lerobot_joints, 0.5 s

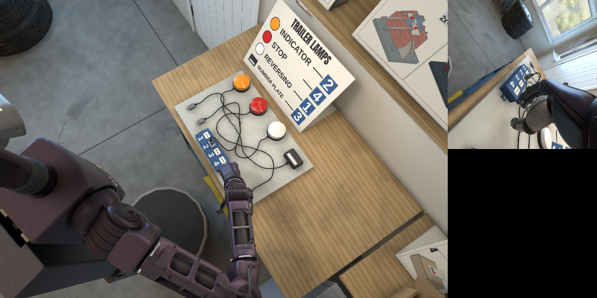R joints 23 75 -55 121 66 -32 -36, 383 -220 98, 29 -10 -95, 30 95 0, 25, tips 13 20 104, 20 58 106, 6 58 105, -9 34 55, -18 33 50. Torso joints 842. Base. Camera 212 -374 1056, 22 24 -94, 65 -76 -4
{"j1.pos": 23.2, "j2.pos": 75.0, "j3.pos": -55.2, "j4.pos": 121.2, "j5.pos": 65.9, "j6.pos": -31.9, "j7.pos": -36.0, "grip.pos": 31, "thumb_x.pos": 12.5, "thumb_y.pos": 20.4, "thumb_z.pos": 104.4, "index_x.pos": 20.5, "index_y.pos": 57.9, "index_z.pos": 105.6, "middle_x.pos": 5.8, "middle_y.pos": 58.4, "middle_z.pos": 104.9, "ring_x.pos": -8.6, "ring_y.pos": 33.9, "ring_z.pos": 55.5, "little_x.pos": -18.3, "little_y.pos": 33.2, "little_z.pos": 50.3, "t1.pos": 842.5, "forward.pos": 0.0, "left.pos": 0.0, "turn_left.pos": 0.0}

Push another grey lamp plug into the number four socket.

{"j1.pos": 31.2, "j2.pos": 70.5, "j3.pos": -54.7, "j4.pos": 94.5, "j5.pos": 108.3, "j6.pos": -53.4, "j7.pos": -68.4, "grip.pos": 31, "thumb_x.pos": 11.9, "thumb_y.pos": 20.4, "thumb_z.pos": 104.5, "index_x.pos": 20.4, "index_y.pos": 57.9, "index_z.pos": 105.6, "middle_x.pos": 5.9, "middle_y.pos": 57.6, "middle_z.pos": 104.8, "ring_x.pos": -8.7, "ring_y.pos": 33.4, "ring_z.pos": 55.8, "little_x.pos": -18.1, "little_y.pos": 33.3, "little_z.pos": 50.3, "t1.pos": 842.4, "forward.pos": 0.0, "left.pos": 0.0, "turn_left.pos": 0.0}
